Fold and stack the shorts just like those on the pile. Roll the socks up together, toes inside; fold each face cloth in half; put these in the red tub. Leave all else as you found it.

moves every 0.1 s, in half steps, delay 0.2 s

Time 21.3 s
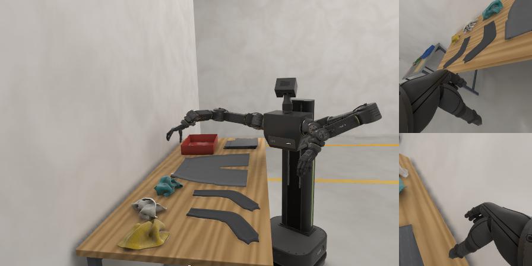C512 R453610721477597488407475475073t513499605i517584605m503584605r490583602l476585587e533581790 L622630602501600500590499544070t513499606i518418606m503415605r490416602l476416588e712562620

R506532465506524492500t500493499i500502499m500499500r500498500l500497502 L392500556501532501500t500502499i500500499m500502500r500502500l500499499
R507534463506524492500t500499500r500498500l500498501 L392500556501534501500t500501499i500501499m500504500r500502500l499500500
R506534462507522490500t500498499i500499499m500497500r500498500l500502499 L392500556503534503500t500500499i500499500m500501500r500503500l500502501
R506534462506522489500t500502500i500498500m500499500r500497500l501498501 L392500556503534503500t501484500i500509501m500505500l500505503e388494481
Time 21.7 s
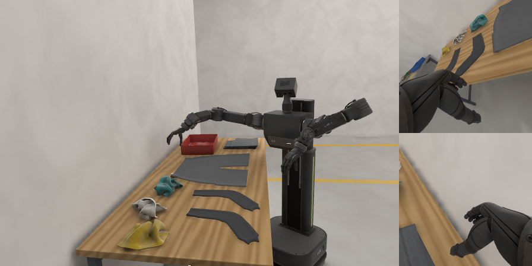C512 R454615716481598494403480486066t513502605i517581606m503581605r490582602l476582589e530579782 L605629610501600499596499529067t513498605i518419606m503417605r490419602l476416588e693553616

R506536462505522490500t500513500i500493501m500496500r500497500l500497501 L392502556501532504500t500498500i500504500r500503500l501506503e392510480
R507538463502522490500t500501500i500497500m500498500r500497500 L394506557500530503500m500504500e398528477
R507540463500522492500t500507500i500495500m500497500r500497500l500497501 L396510558500530503500t500500499m500501500r500503500l500503501e396530482
R507542466500522492500t500495499i500502499m500498500 L397516559501528501500t500489499i500502500m500502499r500502500l500502501e393530490
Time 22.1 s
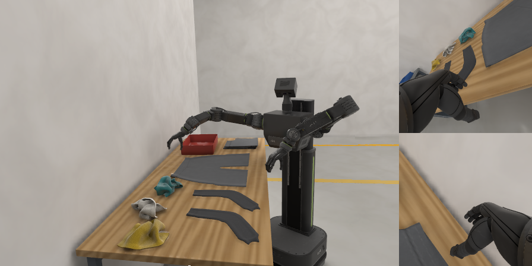C512 R454621710486599499401486498058t513507605i517577606m503578605r490578602l477579590e527578773 L588629618501600500599499511057t513492605i517425606m503422606r490422602l477420590e676553613

R506546465499522490500t500498500i500501500m500499500r500497500l500498501 L400522560501528501500t500500499m500504500r500503500l500502501e390532495
R507550466499522490500t500505500i500497500m500497500 L400530560501528501500t500495500i500505500m500504500e397560489
R507550466499522490500t500501500i500497500r500498500l500498501 L410530556500528503500t500505500i500502499m500503500r500503500l500503501e415590478
R507552466499520490500t500503500i500498500m500499500r500498500 L437524541i500501500m500502500e444584478
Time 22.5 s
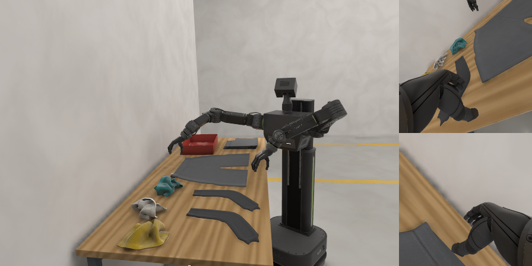C512 R455628704491600500401491510059t513505605i517577605m503576605r490575602l477577591e525579764 L572632627501600500600499496052t513490604i517426606m504425605r490425602l477423591e660558612

R507550469499520493500t501513499i500493500m500495500 L467514523t500504500r500501500
R507536478499514496500t500498500i500499500m500499500l500499500
hold
L500498503501502501500
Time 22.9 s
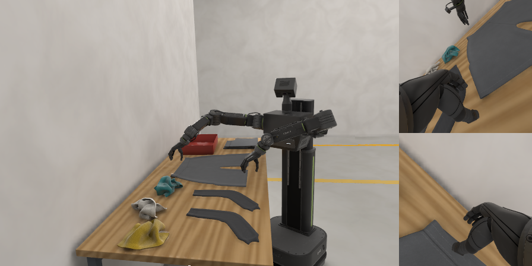C512 R456636699497600500402497521045t513514605i517571606m504572605r490573602l477575592e524581756 L562636633500600500599499486053t513493604i517427606m504427605r490427602l477426592e653568609

L501498501
hold
L503500500
R503498500
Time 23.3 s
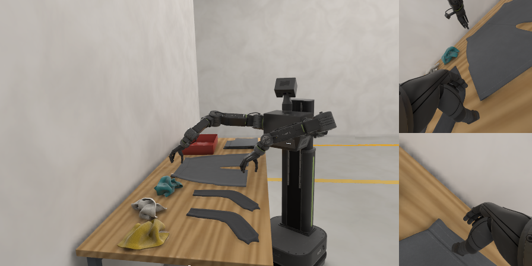C512 R456638698497600500403497523053t512507605i517572605m504573605r490573602l477575592e524582755 L561636633500600500599500485054t513494604i517427606m504427605r490427602l477426592e653569609

L506498497
L515496486500496500500
L528490471500494500500e527488497
L544486454501488501500e547478498
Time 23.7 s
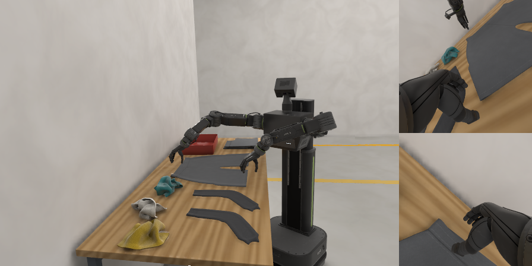C512 R456638698497600500403497523053t512507605i517573605m504573605r490573602l477575592e524582755 L562636633500600500599500485054t513494604i517427606m504427605r490427602l477426592e654569609

L562480437504484502500e568472497
L580474424508480503500e592472497
L595468415514476506500e613474499
L611464414519470512500e630480505
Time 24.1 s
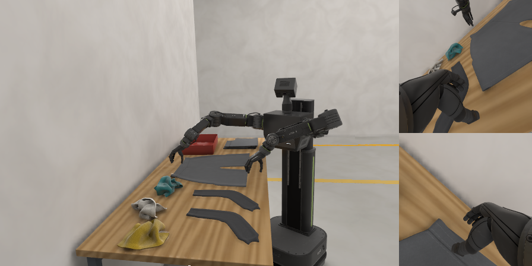C512 R456638698497600500403497523053t512507605i517573605m504573605r490573602l477575592e524582755 L570633624499600502600501493054t513494604i517427606m504427605r490427602l477426592e663565608

L621462421525466518500e647490512
L626462433533462524500e659508519
L622464453541462533500e666532527
L614468476551462543500e667562534
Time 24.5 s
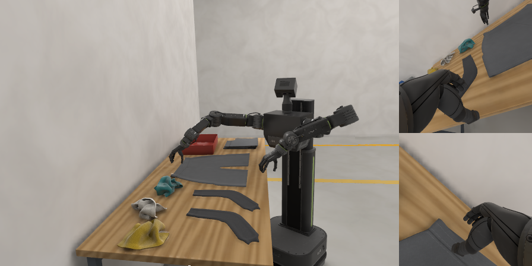C512 R456638698497600500403497523053t512507605i517573605m504573605r490573602l477575592e524582755 L587627611489599513599510511054t513494604i517427606m504428605r490427602l477426592e686562609

L595472502559462555500e661592539
L570476523563466559500e639624538
L547484527563472556500e606646535
L528500515555480545500e570656526
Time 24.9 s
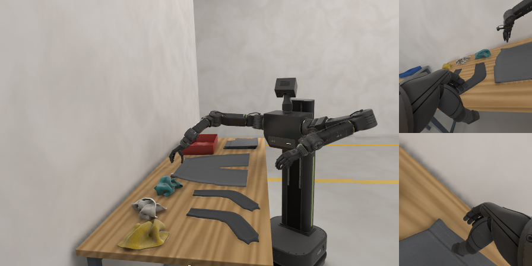C512 R456638698497600500403497523053t512507605i517573605m504573605r490573602l477575592e524582755 L603622609460585534589528536054t513494604i517427606m504428605r490427602l477426592e712574615

L509520498541490530500
L489538488530498518500
L462548494519506512500e463642493
L433554510515514508500e432626479
